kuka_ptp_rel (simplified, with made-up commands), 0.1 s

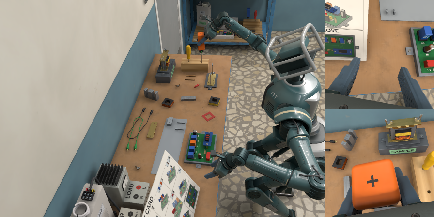R joints 79 66 -37 91 -104 88 9, 548 -426 307, 71 10 -70, 15 -99 1, 42. L joints 86 107 -80 126 -90 55 7, 397 415 133, 62 -16 -77, -25 -97 0, 60. Torso joints 250. Base. Camera 301 1310 1357, 22 -71 -67, -97 -20 -11

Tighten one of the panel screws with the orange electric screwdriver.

R: PTP_REL {A1 0.08, A2 -1.04, A3 -0.25, A4 2.86, A5 0.03, A6 0.55, A7 2.29}
R: GRIP(32.3)
